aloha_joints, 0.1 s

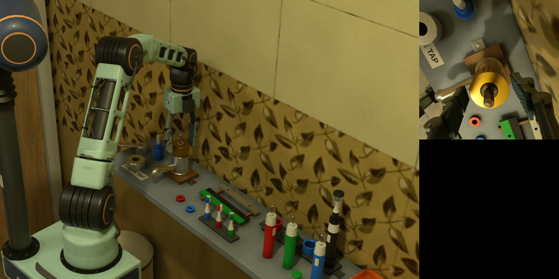R joints -29 32 -11 86 7 63 121, 533 202 119, 0 0 -100, 97 -24 -1, 66. Torso joints 286. Base. Camera -740 -1078 1181, 64 58 -50, 69 -73 3
[-0.510, 0.555, -0.187, 1.500, 0.115, 1.101, 2.113, 0.48, 0.286, 0.000, 0.000, 0.000]

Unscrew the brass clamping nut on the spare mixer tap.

[-0.536, 0.556, -0.224, 1.502, 0.137, 1.101, 2.272, 0.27, 0.286, 0.000, 0.000, 0.000]
